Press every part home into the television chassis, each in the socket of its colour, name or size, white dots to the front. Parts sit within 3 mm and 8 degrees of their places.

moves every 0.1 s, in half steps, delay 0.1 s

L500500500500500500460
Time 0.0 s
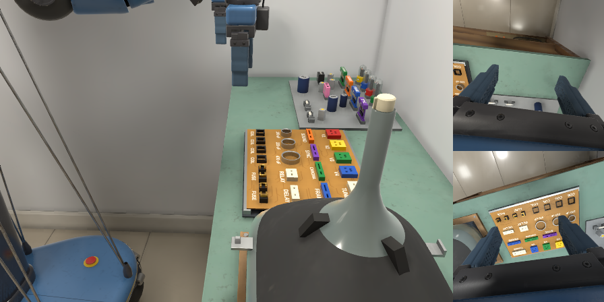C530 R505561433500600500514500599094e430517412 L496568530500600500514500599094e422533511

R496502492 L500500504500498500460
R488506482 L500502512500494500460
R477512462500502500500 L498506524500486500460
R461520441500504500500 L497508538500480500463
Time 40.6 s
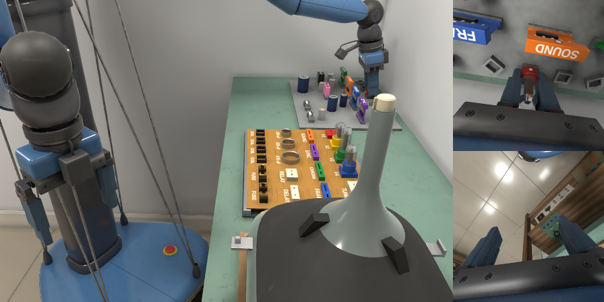C530 R443591364500600500567500575094e394554423 L607610529520598499507500600025e521526519

L493460490
L484448479
L468448455
L454456433
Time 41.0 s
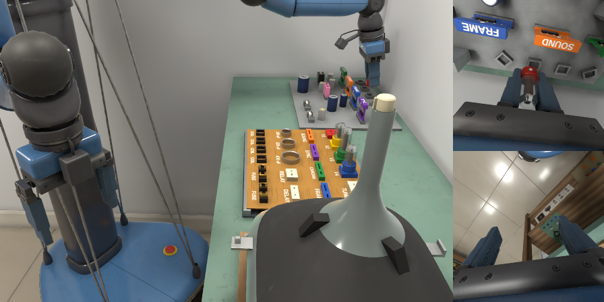C530 R443591364500600500567500575094e394554423 L606602527520598499507500600025e516531518

L445468419
L443478414
L442486412
L442492412
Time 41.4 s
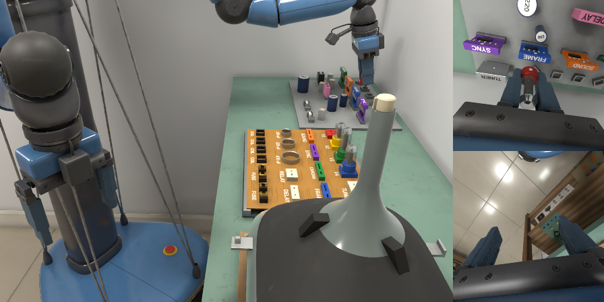C530 R443591364500600500567500575094e394554423 L593594508520598499507500600025e503541510

L442496412500498500500
L440498413
L440502413
L440504413
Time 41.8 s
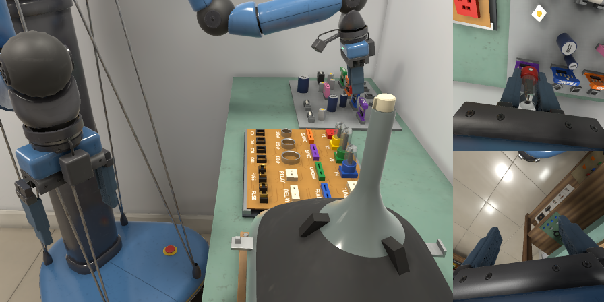C530 R443591364500600500567500575094e394554423 L582593491520598500506499600025e492546504

L442510412498500501500
L444518416
L451530428
L463538444
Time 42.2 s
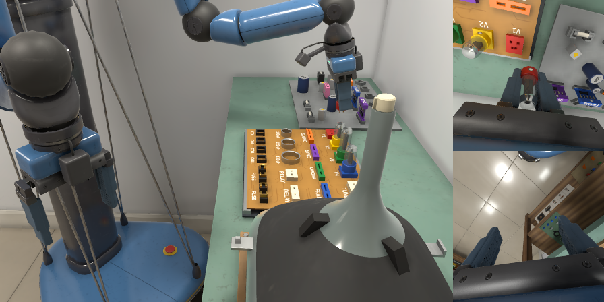C530 R443591364500600500567500575094e394554423 L567596470520598499506500600025e483549500

L479536468
L492530488
L497516499
hold
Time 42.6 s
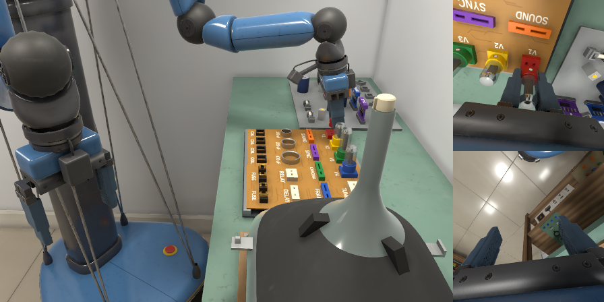C530 R443591364500600500567500575094e394554423 L564603464520598499506500600025e480550499

hold
hold
L500504500
L502508499
L500510500
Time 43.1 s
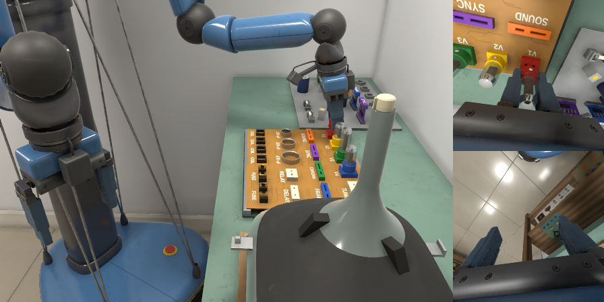C530 R443591364500600500567500575094e394554423 L563604464520598499506500600025e480550499

L498510501
L496516502
L495524503
L493532503
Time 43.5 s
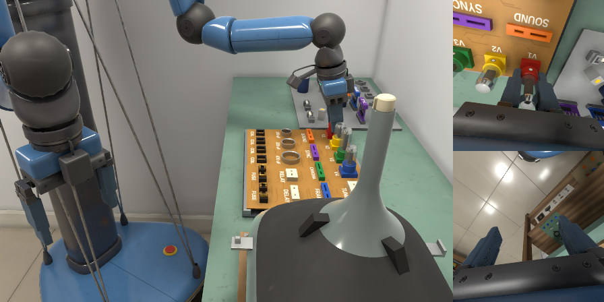C530 R443591364500600500567500575094e394554423 L563606464520598499506500600025e479550499

L489540505
L489536505
L489534505
hold
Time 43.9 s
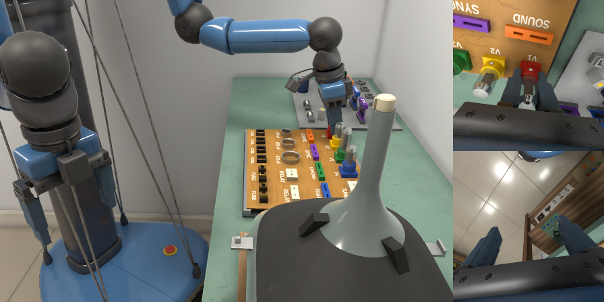C530 R442591364500600500567499575094e394554424 L563607464522598498506500600025e479550499

hold
L493522503
L496510502
L497502499
L497496499
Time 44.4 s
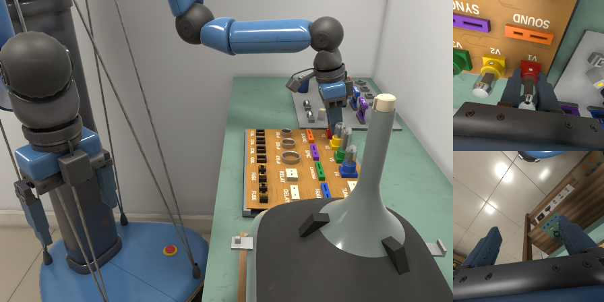C530 R443591364500600500567500575094e394554424 L563607464521598499506500600025e479550499

L498496501501498502500
hold
hold
hold
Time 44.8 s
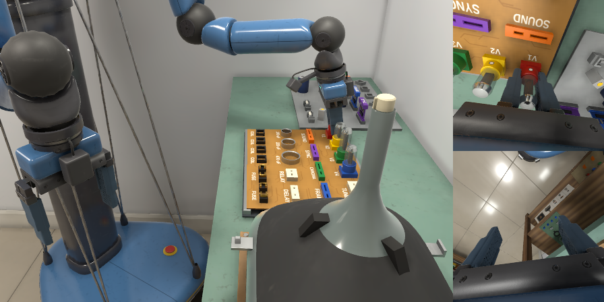C530 R443591364500600500567500575094e394554423 L563607464520598499506500600025e479550499

L497496499500500500511
hold
hold
hold
L500496500
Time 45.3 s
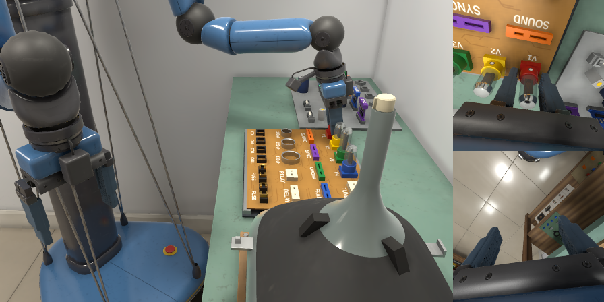C530 R443591364500600500567500575094e394554423 L563607464520598499506500600036e479550499

L503488501
L503474501
L500452500
L498432501
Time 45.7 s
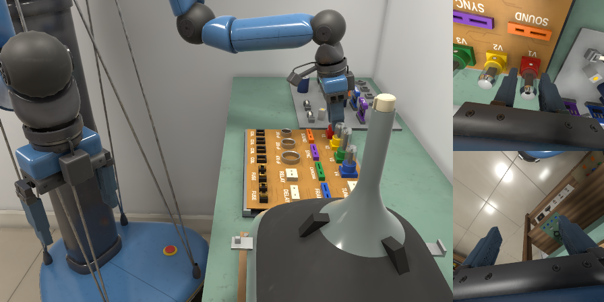C530 R443591364500600500567500575094e394554423 L563604464520598499506500600036e479550499

L500430500
L506438504501500502533
L525456517
L545474532
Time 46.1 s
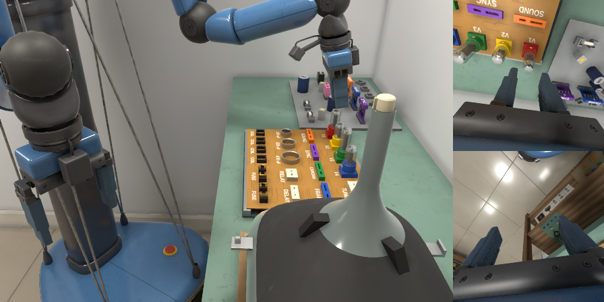C530 R443591364500600500567500575094e394554423 L564588465520598499506500600036e482549498

L565492545
L580502554
L586510557
L584516558
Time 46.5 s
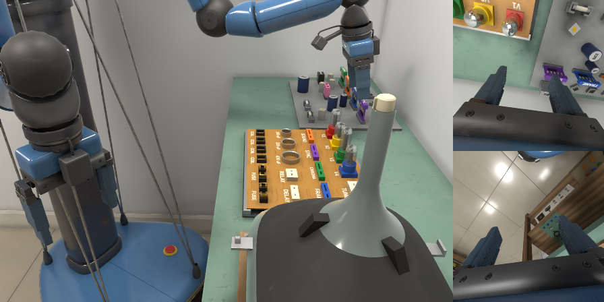C530 R443591364500600500567500575094e394554423 L580587475519598499506500600069e492546498

L581520557
L580524555
L571530549499502498500
L559534541
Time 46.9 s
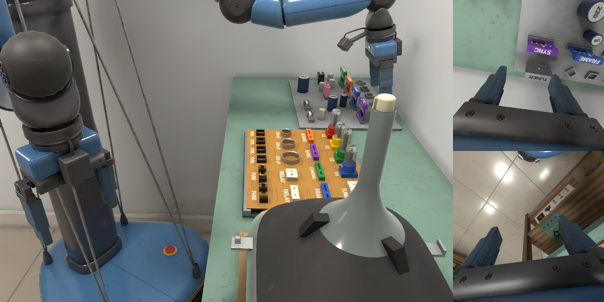C530 R443591364500600500567500575094e394554423 L598592487519598499506500600069e506539501

L536532525
L516526510
L505514502
hold
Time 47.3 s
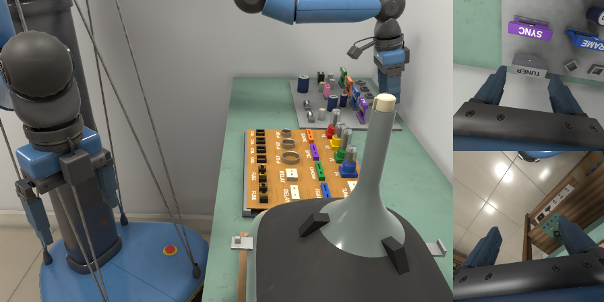C530 R443591364500600500567500575094e394554424 L604599492519598498507500600069e514533503

L500500500
hold
L500504500
L500516500
L502528499
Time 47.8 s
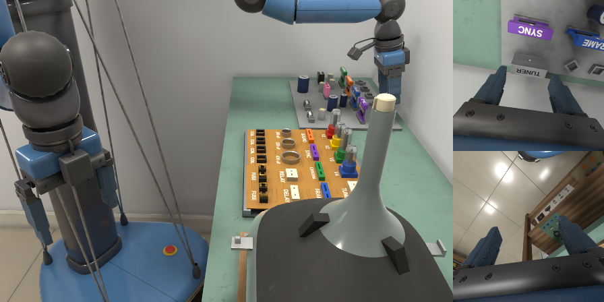C530 R443591364500600500567500575094e394554423 L605599492520598498507500600069e514533503

L501534497
L499530498
L500518500
hold
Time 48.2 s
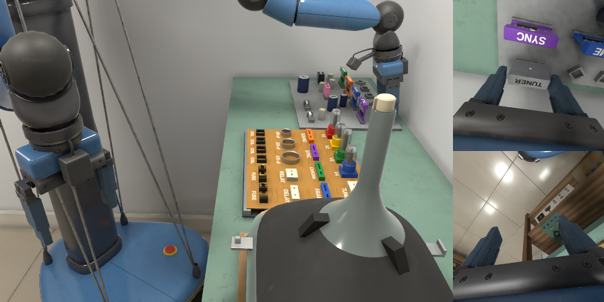C530 R443591364500600500567500575094e394554423 L605606492520598499507500600069e516531503

hold
L498500501500500500460
L500500500500500500460
L500500500500500500460
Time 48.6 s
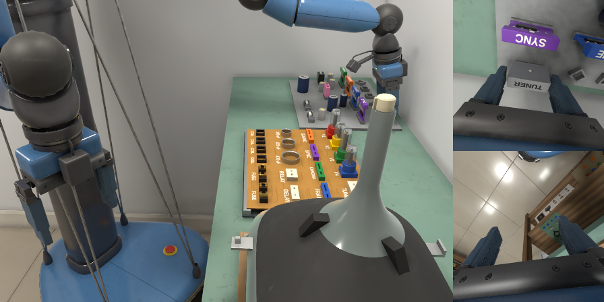C530 R443591364500600500567500575094e394554423 L605606492520598498507500600069e516531503

hold
L500500500500500500490
L500500500500500500490
L500498500500500500490
L500488500
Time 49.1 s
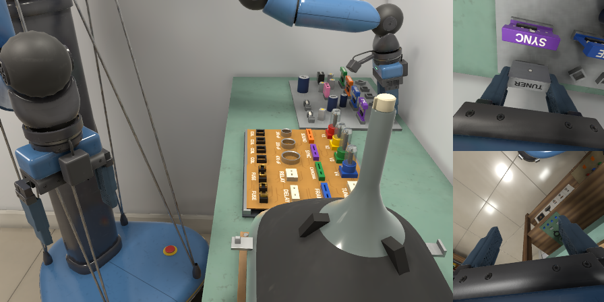C530 R443591364500600500567500575094e394554423 L605606492520598499507500600058e516531503

L497476497
L489464481
L479458459
L465458433
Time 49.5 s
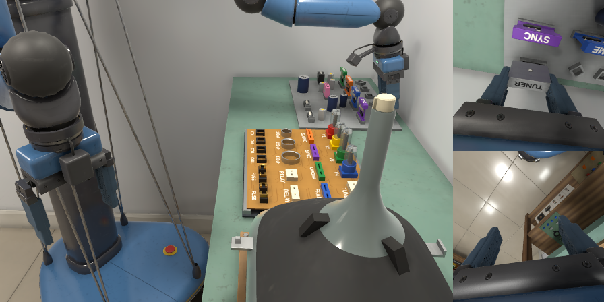C530 R443591364500600500567500575094e394554423 L603601489520598498507500600058e514533502

L456460414
L453466407
L452470405
L452472405
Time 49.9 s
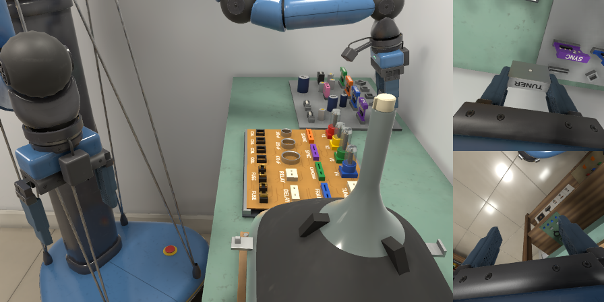C530 R443591364500600500567500575094e394554423 L595593473520598499507500600058e507537496

L449474404
L451474404
L451474404500498500500
L451474404
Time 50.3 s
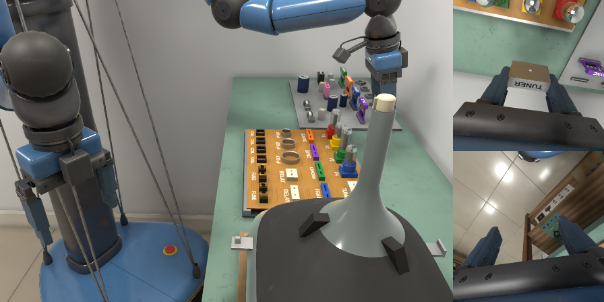C530 R443591364500600500567500575094e394554423 L583587449520598499506500600058e501539488

L451476404
L451476404
L450478404
L450484404
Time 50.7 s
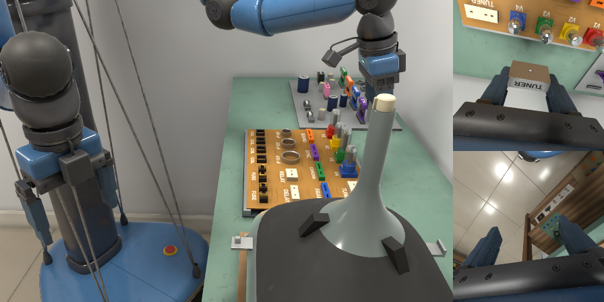C530 R443591364500600500567500575094e394554423 L574582430520598499506499600058e499537478

L453496407
L458522418
L466550436
L479572459
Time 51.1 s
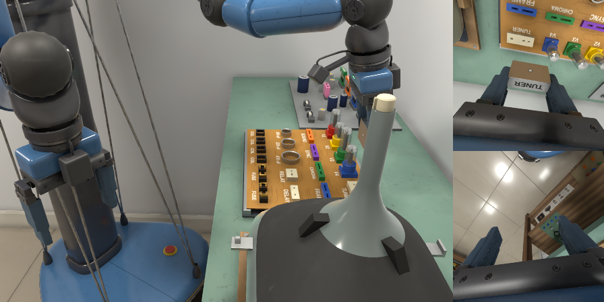C530 R443591364500600500567500575094e394554423 L563582410520598500506499600058e497533468

L490580478
L496564491498500501500
L499540498
L499518503
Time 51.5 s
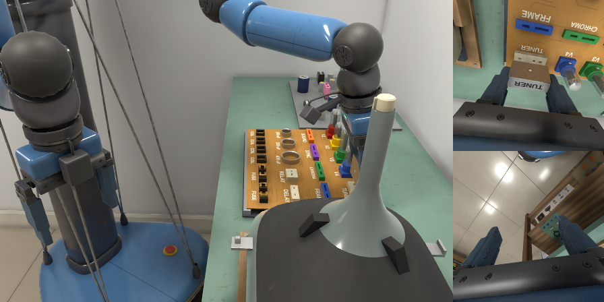C530 R443591364500600500567500575094e394554423 L560599404520598499506500600058e496530464

L499504503
hold
hold
L500502500
L501506502
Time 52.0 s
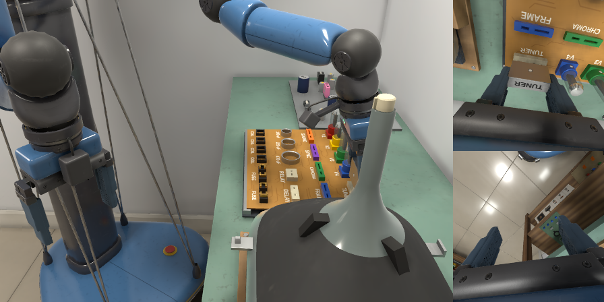C530 R443591364500600500567500575094e394554423 L560600404520598499506500600058e496530464

L499510503
L499512503
L496516502
L494522505
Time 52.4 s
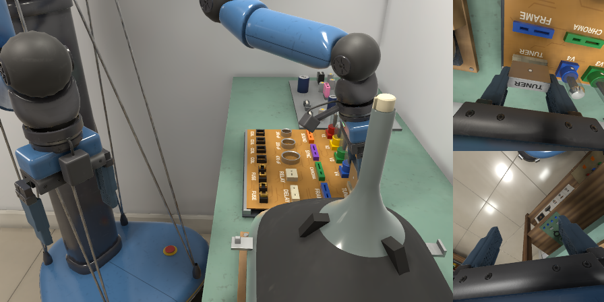C530 R443591364500600500567500575094e394554423 L560602404520598499506500600058e497530464

L491534509
L490544511
L490540511
L490536511503500505500
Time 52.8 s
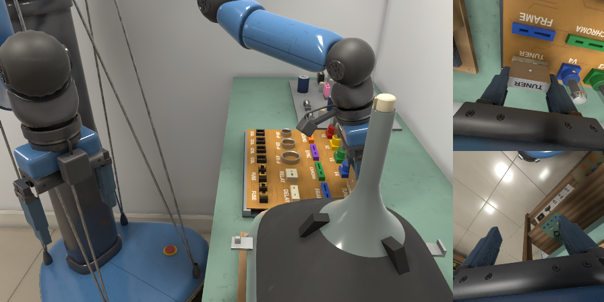C530 R442591364500600500567500575094e394554424 L560604404522598498506501600059e496531464

hold
hold
L493522508
L497510503
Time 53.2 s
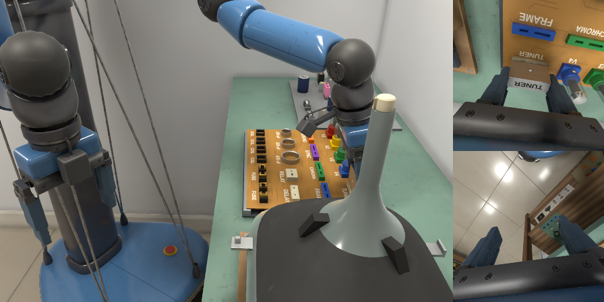C530 R442591364500600500567500575094e394554424 L560604404522598498506500600058e496530464

L498504501
L498498501
L498496501
hold
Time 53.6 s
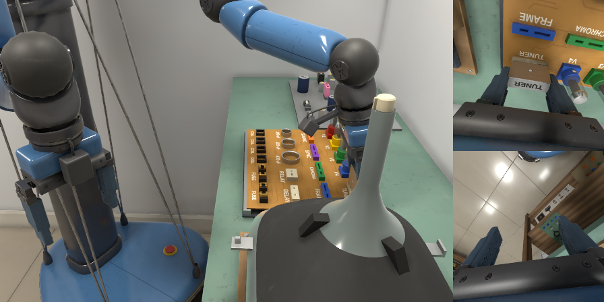C530 R443591364500600500567500575094e394554423 L560604404520598499506500600058e497530464

hold
L498496501500500500510
L498496501500500500509
hold
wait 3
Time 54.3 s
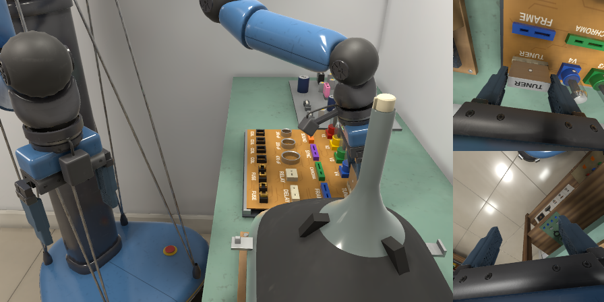C530 R443591364500600500567500575094e394554423 L560603404520598499506500600067e496530464

L500494500
L500482500
L501462502
L501438506
